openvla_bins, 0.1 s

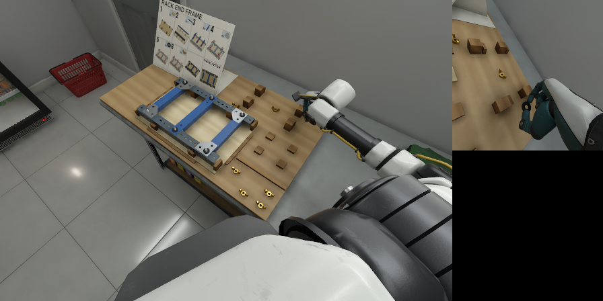R 307 -138 803, 0 54 84, 9 -84 53, 9, tips 18 30 107, 18 63 108, 6 45 63, -10 43 56, -22 42 51. Base. Head -26 57. Camera 709, 0 -54 -84

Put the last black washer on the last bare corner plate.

128 128 128 128 128 128 0 128 128 128 128 128 128 128 128 128 128 128 128 128 128 128 128 128 129 128 128
